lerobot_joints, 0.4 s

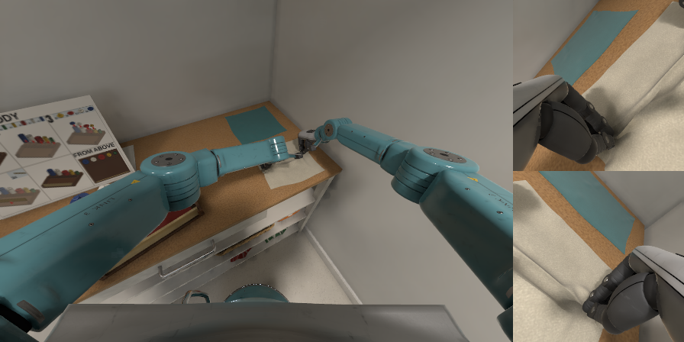R joints 75 21 -85 41 84 -35 -9, 679 -202 814, 1 0 -100, 90 43 1, 0, tips 12 41 121, 20 41 122, 4 45 124. L joints 73 -10 -93 46 33 -70 89, 597 -35 815, 1 0 -100, -95 -31 -1, 0, tips 15 -37 123, 21 -46 124, 4 -43 124. Torso joints 310. Base. Head 0 52. Camera 141 0 1359, 62 0 -79, 0 -100 0
{"right_j1.pos": 74.5, "right_j2.pos": 21.5, "right_j3.pos": -85.2, "right_j4.pos": 40.6, "right_j5.pos": 84.4, "right_j6.pos": -34.6, "right_j7.pos": -8.9, "right_grip.pos": 0, "right_thumb_x.pos": 11.5, "right_thumb_y.pos": 41.1, "right_thumb_z.pos": 121.5, "right_index_x.pos": 20.1, "right_index_y.pos": 40.6, "right_index_z.pos": 122.0, "right_middle_x.pos": 4.2, "right_middle_y.pos": 45.5, "right_middle_z.pos": 124.2, "left_j1.pos": 73.3, "left_j2.pos": -10.0, "left_j3.pos": -92.9, "left_j4.pos": 45.7, "left_j5.pos": 32.9, "left_j6.pos": -70.1, "left_j7.pos": 89.1, "left_grip.pos": 0, "left_thumb_x.pos": 15.1, "left_thumb_y.pos": -36.7, "left_thumb_z.pos": 123.1, "left_index_x.pos": 20.6, "left_index_y.pos": -46.1, "left_index_z.pos": 124.1, "left_middle_x.pos": 3.8, "left_middle_y.pos": -42.9, "left_middle_z.pos": 123.8, "t1.pos": 310.5, "forward.pos": 0.0, "left.pos": 0.0, "turn_left.pos": 0.0, "pan.pos": 0.1, "tilt.pos": 52.0}

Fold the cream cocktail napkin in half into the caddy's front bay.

{"right_j1.pos": 75.2, "right_j2.pos": 22.5, "right_j3.pos": -85.6, "right_j4.pos": 42.8, "right_j5.pos": 83.5, "right_j6.pos": -35.1, "right_j7.pos": -7.0, "right_grip.pos": 0, "right_thumb_x.pos": 17.6, "right_thumb_y.pos": 61.1, "right_thumb_z.pos": 112.5, "right_index_x.pos": 18.2, "right_index_y.pos": 28.8, "right_index_z.pos": 115.1, "right_middle_x.pos": 5.3, "right_middle_y.pos": 37.5, "right_middle_z.pos": 119.2, "left_j1.pos": 73.8, "left_j2.pos": -9.6, "left_j3.pos": -92.6, "left_j4.pos": 46.7, "left_j5.pos": 33.1, "left_j6.pos": -71.0, "left_j7.pos": 89.1, "left_grip.pos": 0, "left_thumb_x.pos": 18.1, "left_thumb_y.pos": -61.9, "left_thumb_z.pos": 112.1, "left_index_x.pos": 18.6, "left_index_y.pos": -30.2, "left_index_z.pos": 116.2, "left_middle_x.pos": 5.1, "left_middle_y.pos": -37.1, "left_middle_z.pos": 119.9, "t1.pos": 310.3, "forward.pos": -0.1, "left.pos": 0.2, "turn_left.pos": 0.0, "pan.pos": 0.0, "tilt.pos": 52.0}
